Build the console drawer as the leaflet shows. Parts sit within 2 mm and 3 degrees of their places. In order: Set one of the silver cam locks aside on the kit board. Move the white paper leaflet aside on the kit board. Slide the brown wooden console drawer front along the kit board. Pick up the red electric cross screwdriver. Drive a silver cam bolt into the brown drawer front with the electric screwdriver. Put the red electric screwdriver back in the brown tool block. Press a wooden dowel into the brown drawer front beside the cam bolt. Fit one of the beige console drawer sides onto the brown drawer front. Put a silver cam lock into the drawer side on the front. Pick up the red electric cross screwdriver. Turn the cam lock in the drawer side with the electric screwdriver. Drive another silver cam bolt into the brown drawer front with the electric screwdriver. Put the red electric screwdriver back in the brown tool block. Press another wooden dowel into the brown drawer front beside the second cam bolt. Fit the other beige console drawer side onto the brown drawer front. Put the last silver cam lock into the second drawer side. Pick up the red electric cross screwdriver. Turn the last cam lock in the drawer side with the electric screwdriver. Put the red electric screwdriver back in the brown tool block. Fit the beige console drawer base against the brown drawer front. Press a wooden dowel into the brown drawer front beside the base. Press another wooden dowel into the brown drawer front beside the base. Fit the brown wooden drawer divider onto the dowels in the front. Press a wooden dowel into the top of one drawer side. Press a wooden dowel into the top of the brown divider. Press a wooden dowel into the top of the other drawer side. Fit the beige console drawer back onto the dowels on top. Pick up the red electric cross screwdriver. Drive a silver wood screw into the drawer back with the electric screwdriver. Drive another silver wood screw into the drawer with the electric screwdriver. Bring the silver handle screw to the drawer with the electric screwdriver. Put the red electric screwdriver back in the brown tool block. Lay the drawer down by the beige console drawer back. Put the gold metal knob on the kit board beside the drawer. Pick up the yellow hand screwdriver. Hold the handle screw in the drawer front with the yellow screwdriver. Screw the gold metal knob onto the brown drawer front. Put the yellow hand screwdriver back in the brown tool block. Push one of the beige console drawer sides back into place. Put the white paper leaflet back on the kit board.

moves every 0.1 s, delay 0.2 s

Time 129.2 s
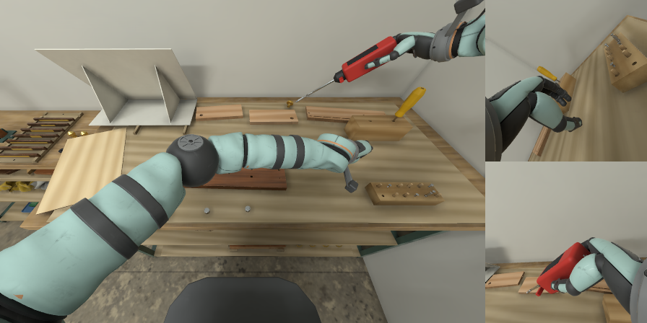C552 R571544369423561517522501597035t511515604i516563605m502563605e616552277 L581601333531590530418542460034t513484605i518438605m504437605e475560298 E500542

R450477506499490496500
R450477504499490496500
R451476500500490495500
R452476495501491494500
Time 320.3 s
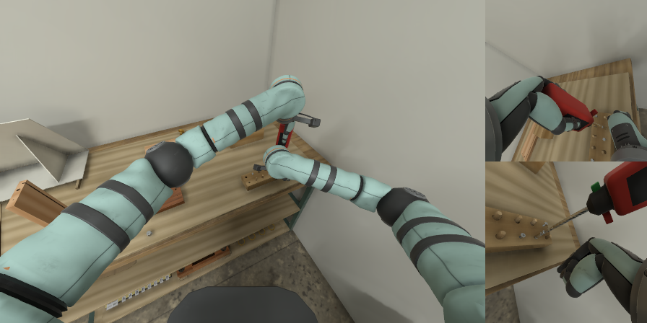C546 R541628350518598492555497583000t518537567i515541605m505537562e586587298 L534590366502600499466500406035t510484604i517437605m503435605e461563308 E500542

L499499498
Lt509455477m500516495
L498499499
L498500499
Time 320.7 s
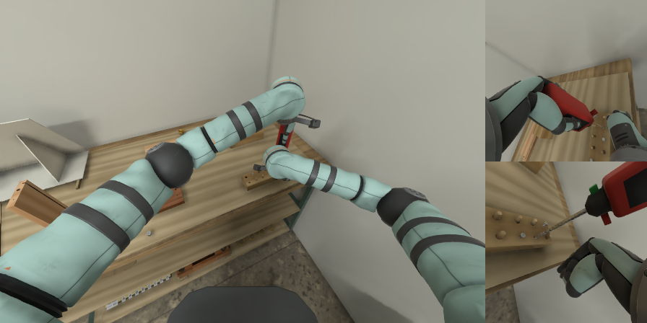C546 R541628350518598492555497583000t518537567i515541605m505537562e586587298 L534590365502600499466500406035t510484604i517437605m503435605e461563308 E500542

L499501499
L499502499
hold
hold
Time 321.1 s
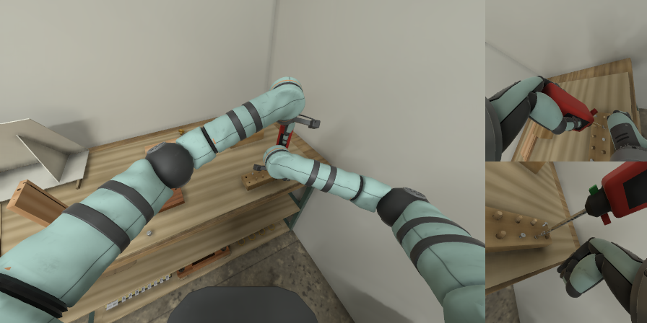C546 R541628351518598492555497583000t518537567i515541605m505537562e586587298 L534590366502600500466500406035t512484604i517437605m503436605e462564309 E500542

hold
hold
hold
L499501499
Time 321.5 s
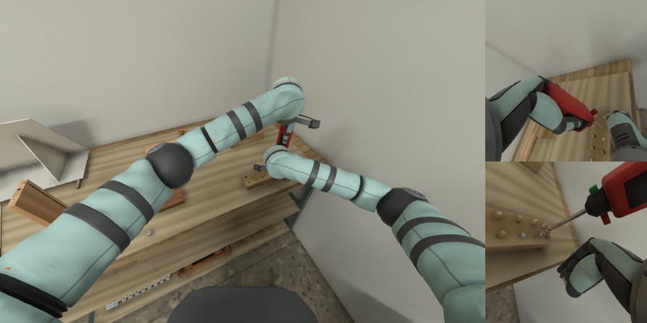C546 R541628351518598492555497583000t518537567i515541605m505537562e586587298 L534590366502600499466500406035t512484604i517437605m503436605e462564309 E500542

L499500499
L499499499
L499497498
L499496498
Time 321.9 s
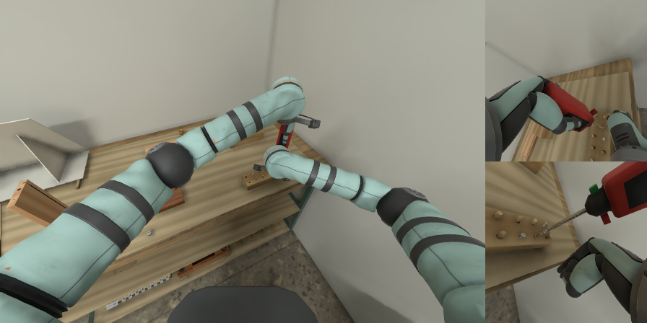C546 R541628351518598492555497583000t518537567i515541605m505537562e586587298 L534590366502600500466500406035t512484604i517437605m502436605e462563309 E500542

hold
L498495498
L498494498
L499494498
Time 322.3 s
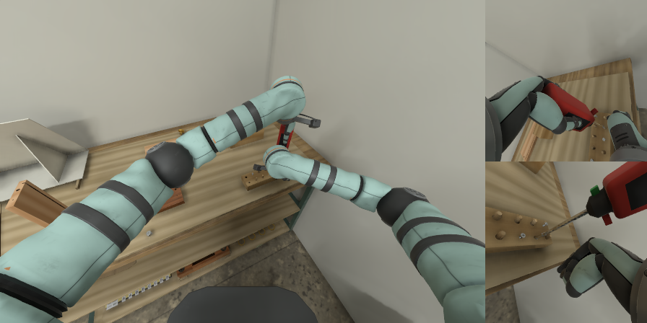C546 R541628350518598492555497583000t518537567i515541605m505537562e586587298 L534590365502600499466500406035t513484604i517437605m503436605e461563308 E500542

L499494498
L499493498
L499493499
L498492499
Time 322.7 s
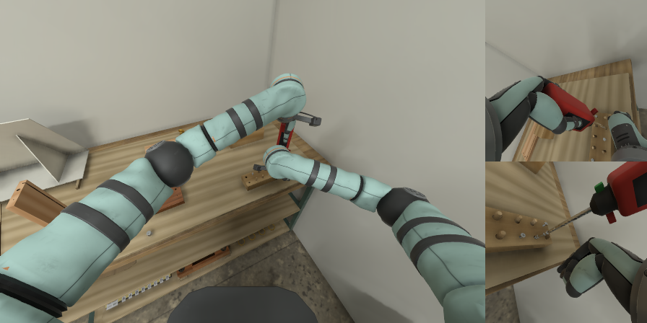C546 R541628350518598492555497583000t518537567i515541605m505537562e586587298 L534588365502600499466500406035t513484604i517437605m503436605e462562308 E500542

L498490498
L498487498
L499485498
L499485498
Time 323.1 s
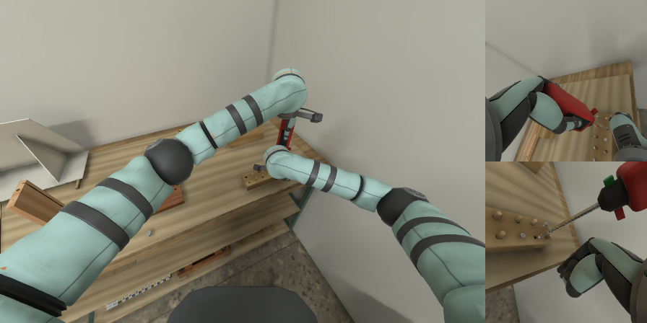C546 R541628350518598492555497583000t518537567i515541605m505537562e586587298 L534585365502600499466500406035t513484604i517437605m503436605e462561309 E500542

R499498498 L499486498
L498490499
hold
hold
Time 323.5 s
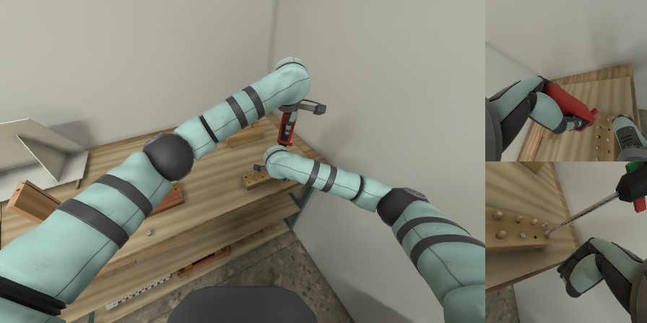C546 R541628350518598492555497583000t518537567i515541605m505537562e586587298 L534580365502600499466500406035t513484604i517437605m503436605e462558309 E500542

L499497498
R497497499500499500500 L498495498
R487494500500494501500 L495484497
R476491501500488502500 L488475495
R469489501500484502500 L472482491
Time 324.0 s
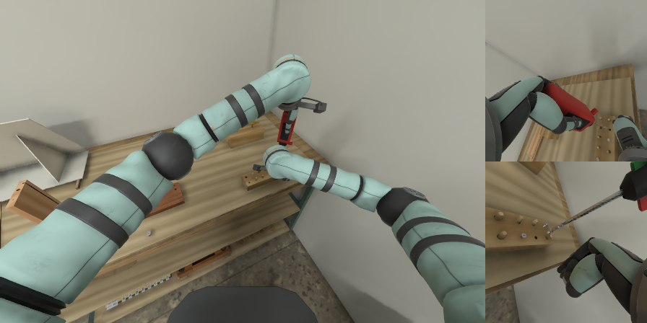C546 R540627350518598492554497584000t518537567i515541605m505537562e586587298 L534579365502600499466500406035t513484604i517437605m503436605e462558309 E500542

R467489501500482502500 L456493488
R465489502499482503500 L448500486e450517506
R466489502499482503500 L448502485
R467490502500482503500 L449503485499500500500
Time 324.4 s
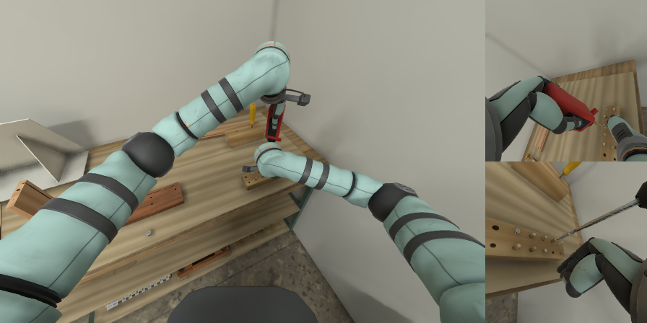C546 R525623352516599496528499596000t518537567i515541605m505537562e580586301 L518574361503600500466501406035t513484604i517437605m503436605e446561312 E500542

R469492502500482503500 L450503486
R469494502499482503500 L450503486499500500500
R468496502499482503500 L449503485
R468498502500483504500 L448503485500500500500
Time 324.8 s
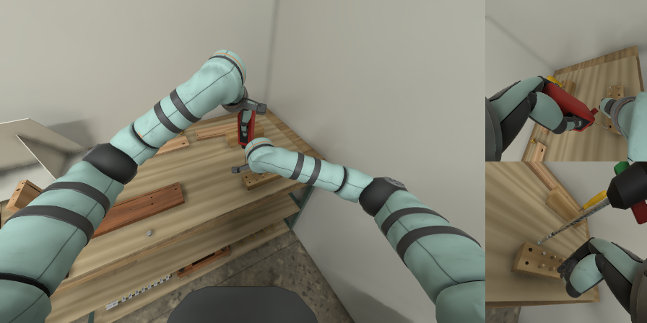C546 R513620353513599499504501600000t518537567i515541605m505537562e576584303 L499576356504600500466501406035t513484604i517437605m503436605e430566311 E500542

R468499502500483504500 L449503486e457512481
R468501503499482503500 L449503486499500500500e458512478
R469503503500482503500 L450503485t504455477i500531488m501514496e460509476
R469506502500482504500 L451503485e461508473
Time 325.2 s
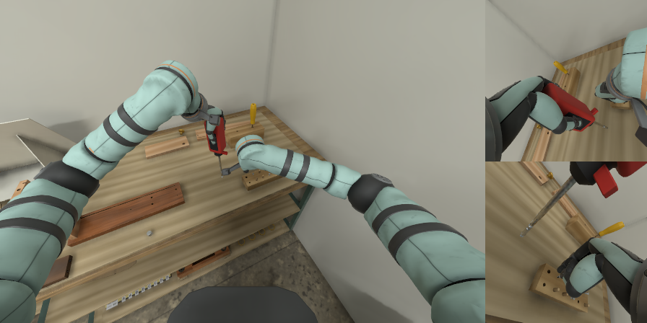C546 R498621355509600501478502597000t518537567i515541605m505537562e571584305 L477578351505600501466502406035t513484604i517437605m503436605e410571304 E500542

R469507502499482503500 L451502486499500500500e463507470
R470509502499482503500 L450502486e464507467
R469510502500482504500 L451503486e468507466
R469510503500483504500 L458505487
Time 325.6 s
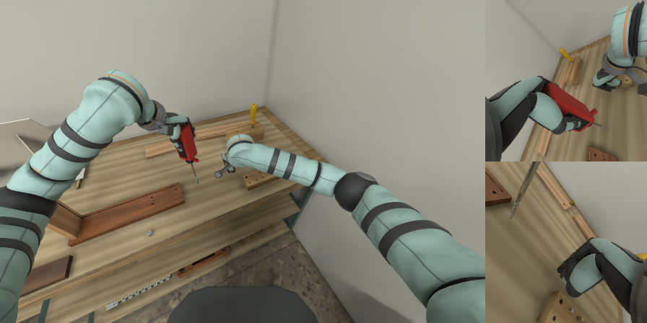C546 R484624357505600501452502587000t518537567i515541605m505537562e563583306 L455580345506600500466502406035t512484604i516437605m503436605e392575292 E500542

R471509503500483503500 L466508490500500500500
R477508502499486503500 L480513494
R483506501500490502500 L494515497
R492503500500494501500 L501509498
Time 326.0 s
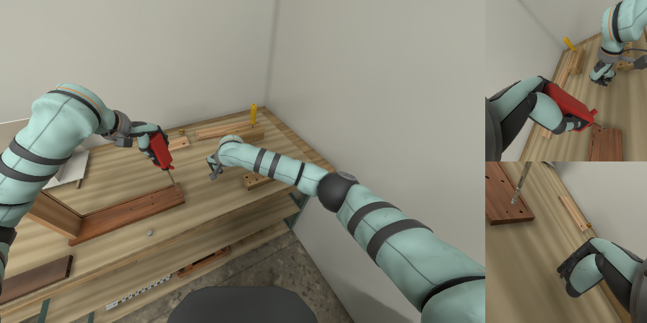C546 R471629359501600501430500572000t518537567i515541605m505537562e553583306 L438584340506600500466502406035t512484604i516437605m503436605e381578278 E500542

R499500499500498501500 L502501499
hold
hold
hold
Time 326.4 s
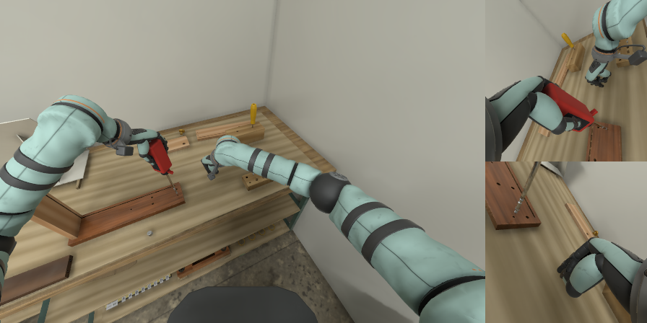C546 R467630359499600501425499567000t518537567i515541605m505537562e548583306 L437588340506600500466502406035t512484604i516437605m503436605e380582275 E500542

hold
L502497499
R503498499 L503497499
hold
hold
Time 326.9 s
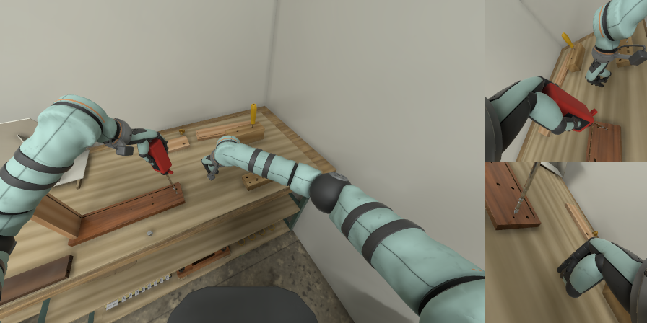C546 R467630359499600501425499567000t518537567i515541605m505537562e549583306 L437588340506600500466502406035t512484604i516437605m503436605e380582275 E500542

R501498498
hold
L501499499
L501501499
L500502499
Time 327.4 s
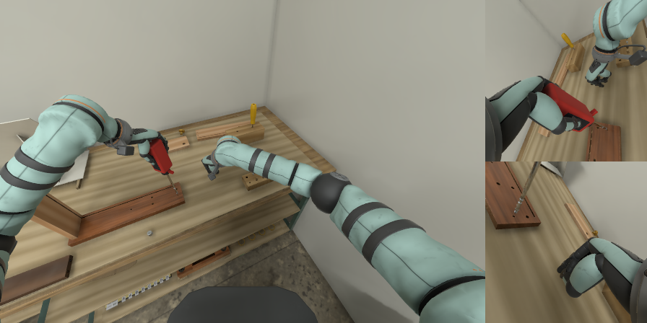C546 R467630359499600501426499567000t518537567i515541605m505537562e549583306 L437588340506600500466502406035t512484604i516437605m503436605e380582275 E500542

L500502498
L500501498
hold
hold
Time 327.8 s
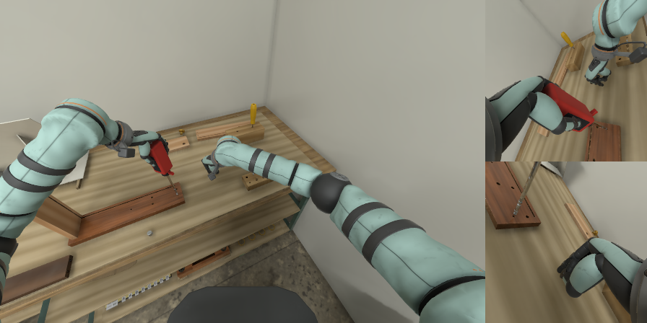C546 R467630359499600501426499567000t518537567i515541605m505537562e549583306 L437590340506600500466502406035t512484604i516437605m503436605e380583274 E500542

hold
L502498499
hold
L501499499e503505501
hold
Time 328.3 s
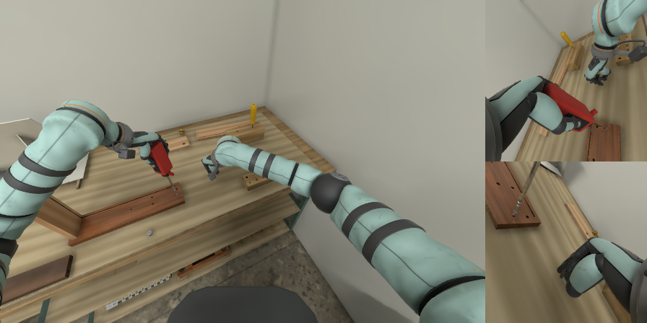C546 R467630359499600501426499567000t518537567i515541605m505537562e549583306 L437590340506600500466502406035t512484604i516437605m503436605e380583274 E500542

L501499498
L501499498
hold
L501498499t507455477
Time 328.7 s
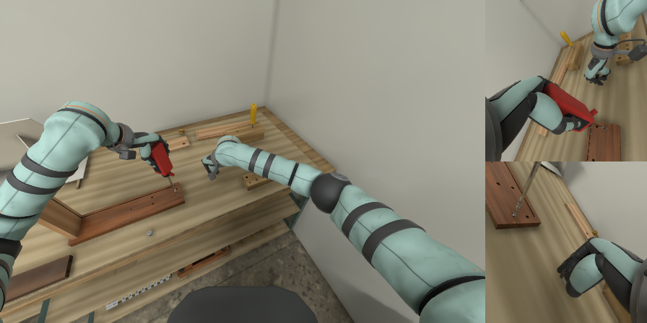C546 R467630359499600501426499567000t518537567i515541605m505537562e549583306 L437591340506600500466502406035t512484604i516437605m503436605e381585274 E500542

hold
L501498499
hold
L501499498
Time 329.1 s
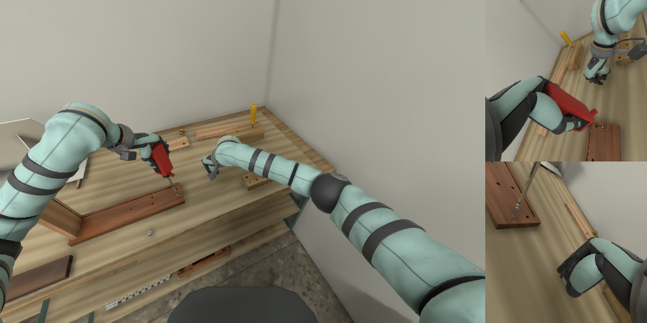C546 R467630359499600501426499567000t518537567i515541605m505537562e549583306 L437592340506600500466502406035t512484604i516437605m503436605e381585274 E500542

hold
L501499499
hold
L501500499
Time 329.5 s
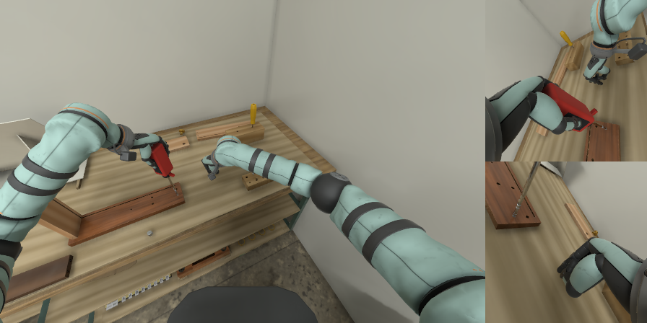C546 R467630359499600501426498567000t518537567i515541605m505537562e549583306 L437592340506600500466502406035t512484604i516437605m503436605e381585274 E500542

hold
hold
L501501499
hold
L501502499
